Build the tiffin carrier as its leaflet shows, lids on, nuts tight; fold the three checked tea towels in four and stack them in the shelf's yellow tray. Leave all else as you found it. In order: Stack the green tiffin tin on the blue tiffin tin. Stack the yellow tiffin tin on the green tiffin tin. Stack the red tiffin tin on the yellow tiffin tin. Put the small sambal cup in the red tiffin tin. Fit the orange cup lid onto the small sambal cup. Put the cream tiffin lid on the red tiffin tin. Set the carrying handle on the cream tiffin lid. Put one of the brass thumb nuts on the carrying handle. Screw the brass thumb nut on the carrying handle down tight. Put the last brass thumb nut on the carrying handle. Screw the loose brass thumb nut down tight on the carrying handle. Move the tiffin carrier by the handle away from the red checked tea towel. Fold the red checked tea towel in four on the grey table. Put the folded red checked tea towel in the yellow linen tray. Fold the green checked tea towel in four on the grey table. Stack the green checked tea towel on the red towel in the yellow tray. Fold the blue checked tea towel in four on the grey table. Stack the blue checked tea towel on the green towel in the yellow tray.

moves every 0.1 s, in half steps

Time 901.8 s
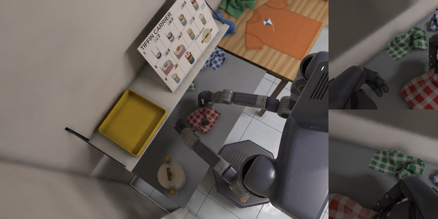C569 R508859386474594478436500577000t515534625i525546624m505548626r490543556l478542551e610790351 L486839348517597517564502423034t515477625i524429625m506428625r490460566l478461560e547791262

R498504508500478500500 L505522518501496497500
R498504508500478500500 L504524517499496498500
R498502508500478500500 L504524517500496500500
R500502507502478499500 L507522517502496499500
R498502508503478501500 L506520516500496500500
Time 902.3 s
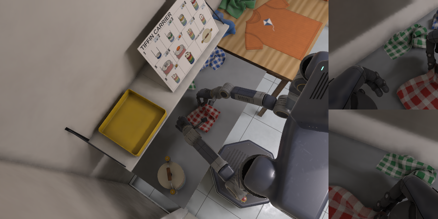C569 R507860388480594473421500561000t515534625i525546624m505548626r490543556l478542551e606791352 L487846353518597518567501426034t515477625i524429625m506428625r490460566l478461560e543790263

R498502508500478500500 L504518514500496500500
R498502508500478500500 L503516512501496497500
R498502508500480500500 L502512511
R499502506500484500500 L503508508500498500500
R499500503501488502500 L505506504
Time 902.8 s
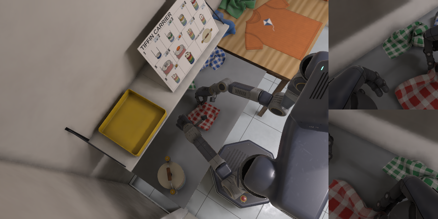C569 R506861390484594469411500546000t515534625i525546624m505548626r490543556l478542551e601790356 L488850356519597518569500428034t515477625i524429625m506428625r490460566l478461560e539790263

L503504501
R503498501500498500500 L502500499
hold
hold
hold
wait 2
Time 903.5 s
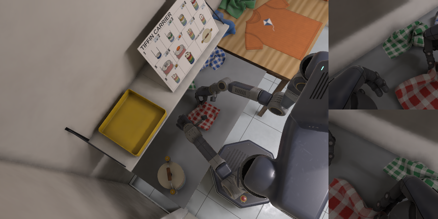C569 R506861391485594469410500544000t515534625i525546624m505548626r490543556l478542551e600790356 L488850357519597518569500428034t515477625i524429625m506428625r490460566l478461560e539790263

L504506509
L506514520500498500500t500501500i500499500
L508522531500496500500
L508528538500496500500e453492517
L508532538500496500500
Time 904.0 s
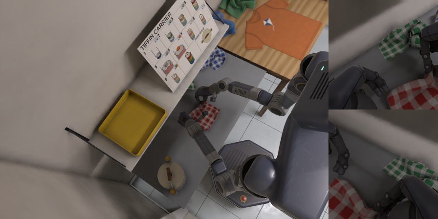C569 R506861391485594469410500544000t515534625i525546624m505548626r490543556l478542551e600790356 L489856364518597518571500430035t515478625i524428625m506428625r490460566l478461560e531789266

L507532532
L507530522
L504530509
L501526502
L501520497
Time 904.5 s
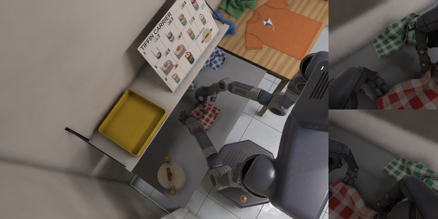C569 R506861391485594469410500544000t515534625i525546624m505548626r490543556l478542551e600790356 L490865368518597518571500430035t515478625i524428625m506428625r490460566l478461560e525787271

L501514497
L502510499
hold
hold
hold
Lt500494500i500505500m500505500
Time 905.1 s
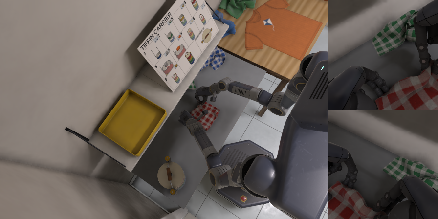C569 R506861391485594469410500544000t515534625i525546624m505548626r490543556l478542551e600790356 L490867368518597518572500430035t515478625i524428625m506428625r490460566l478461560e525787272

hold
L502500499m500505500
Lt500495500i500505500m500505500
Lt500495500i500505500m500505500
Lt500495500i500505500m500505500
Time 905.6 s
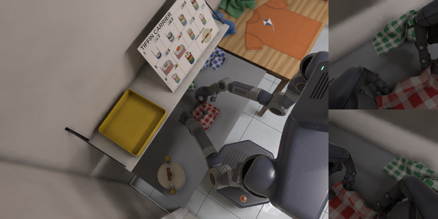C569 R506861391485594469410500544000t515534625i525546624m505548626r490543556l478542551e600790356 L490867368518597518572500430019t515470625i524436625m506437625r490460566l478461560e525787272

Lt500495500i500505500m500505500
Lt500495500i500505500m500505500
Lt500494500i500505500m500505500
Lt499494500i500505500m500505500
Lt499493500i500506500m500505500
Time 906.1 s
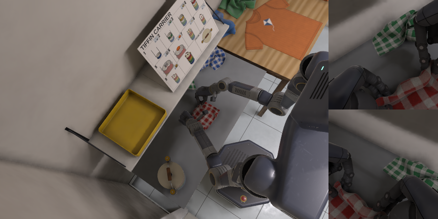C569 R506861391485594469410500544000t515534625i525546624m505548626r490543556l478542551e600790356 L490867368518597518572500430007t515465625i524443626m506443626r490460566l478461560e525787272

Lt499492499i500506500m500506500
Lt500491499i499507499m500507499
Lt500495499i499508499m500505499
Lt500495498i499508498m500502498
Lt500485495i498507497m499507496l501500499
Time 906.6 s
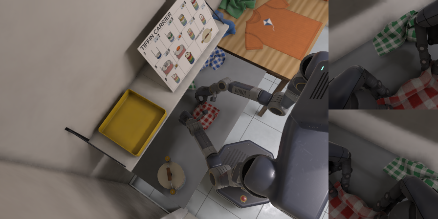C569 R506861391485594469410500544000t515534625i525546624m505548626r490543556l478542551e600790356 L490866368518597518572500430005t515466626i525448626m507445627r490460566l478461560e524787272

Lt501476492i497510496m499511495r500500497l501500497
Lt502470489i496512495m499514494
Lm499514493r500500497
Lr500500497l501500498
Ll501499498
Lr500500497l501500498
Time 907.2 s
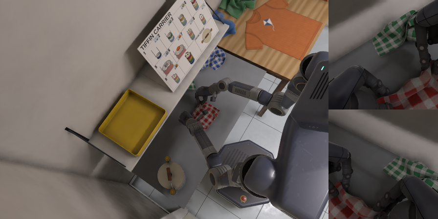C569 R506861391485594469410500544000t515534625i525546624m505548626r490543556l478542551e600790356 L490866368518597518572500430002t516463626i526447626m510445626r490460561l479460555e525787272

Lr500500497l500500498
L503502498l500500498
Lr500499497l500500498
Ll500499498
hold
Lr499499499
Lr499499499l500499499
Lr500498499
Ll500499499
Lr500498499
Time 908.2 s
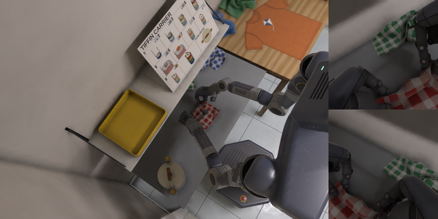C569 R506861391485594469410500544000t515534625i525546624m505548626r490543556l478542551e600790356 L490866368518597518572500430002t516463626i526447626m510445626r490457556l478458551e525787272

hold
hold
R505490497501498502500 L505492497501500502500
R508480494501496502500 L507478493501502502500
R513470494501492502500 L509464489502504503500
R516462492502492503500 L512456489502504503500t501472489
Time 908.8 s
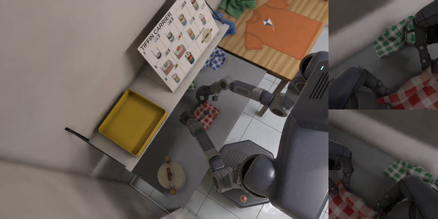C569 R508856390485594470409498540000t515534625i525546624m505548626r490543556l478542551e602791355 L492861367517597519570502429002t516463626i526447626m510446626r490457556l478458551e528788269

R516458492501492504500 L512454489502504503500
R516458492501492504500 L511454488502506503500
R515458490502494506500 L513452487502504503500
R515456490503494505500 L514452488502504503500
R516452487503496505500 L514450486502504503500
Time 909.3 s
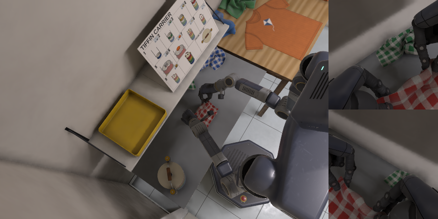C569 R512844387482594471407493535000t516534625i525546624m505548626r490543556l478542551e608791351 L495848364515597521567506426002t517463626i526447626m510446626r490457556l478458551e537790264

R516452485501498504500 L516448485502502503500
R516450485501498504500 L515448483503500505500
R516450485502500506500 L515446483503500505500
R518452483502500506500 L517446482505502504500
R516450485502500506500 L517446482505502504500
